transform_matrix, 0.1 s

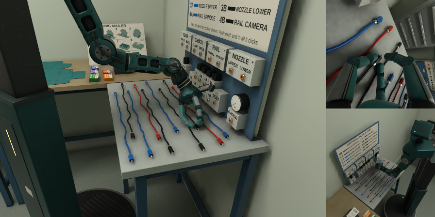R 297 -401 22, -49 -59 -64, -87 31 38, 20, tips 0 -17 153, 17 10 153, -16 9 153. Base. Camera -360 -697 444, 73 50 -46, 57 -82 2
matrix: 0.025 -0.869 -0.493 0.297 -0.749 0.311 -0.586 -0.401 0.663 0.384 -0.643 0.022; gripper: 0.020; thumb: 0.000 -0.017 0.153; index: 0.017 0.010 0.153; middle: -0.016 0.009 0.153
base: 0.000 0.000 0.000

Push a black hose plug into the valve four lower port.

matrix: 0.024 -0.871 -0.491 0.297 -0.749 0.310 -0.585 -0.402 0.662 0.382 -0.645 0.018; gripper: 0.011; thumb: 0.000 -0.013 0.151; index: 0.011 0.006 0.151; middle: -0.011 0.006 0.151
